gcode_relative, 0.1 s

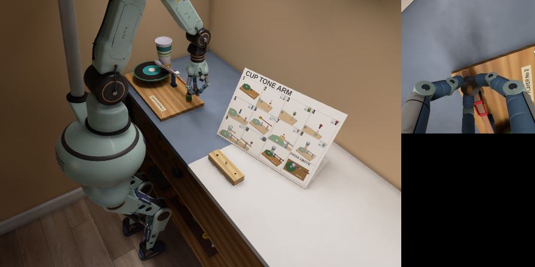R 359 20 937, -1 0 -100, -64 77 0, 21, tips 0 -16 147, 18 10 146, -16 10 146. Base. Camera -249 -906 1716, 41 60 -69, 84 -55 3

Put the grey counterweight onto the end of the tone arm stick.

G91 G1 X0.0 Y0.0 Z0.0 A0.0 B0.0 C0.0 S5.8
M100 (thumb) 0.0 -3.1 1.4
M100 (index) 4.3 3.5 3.0
M100 (middle) -3.6 2.2 1.7
